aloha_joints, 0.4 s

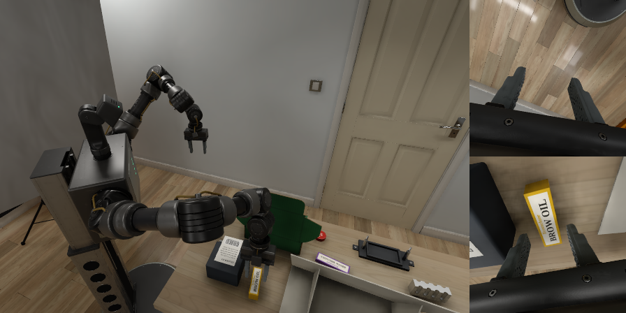R joints 127 42 -144 97 -76 20 -103, 486 -478 65, -14 -22 -97, 83 -56 0, 51. L joints 136 24 -113 118 -68 35 -114, 442 169 200, 0 0 -100, -90 44 0, 60. Torso joints 691. Base. Camera 263 -911 871, 28 79 -55, 94 -34 -1
[2.372, 0.421, -1.975, 2.051, -1.182, 0.615, -1.998, 0.54, 2.209, 0.735, -2.508, 1.699, -1.319, 0.347, -1.795, 0.46, 0.691, 0.000, 0.000, 0.000]

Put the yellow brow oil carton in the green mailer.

[2.373, 0.423, -1.974, 2.055, -1.182, 0.615, -1.997, 0.54, 2.117, 0.743, -2.504, 1.693, -1.264, 0.286, -1.777, 0.46, 0.691, 0.000, 0.000, 0.000]
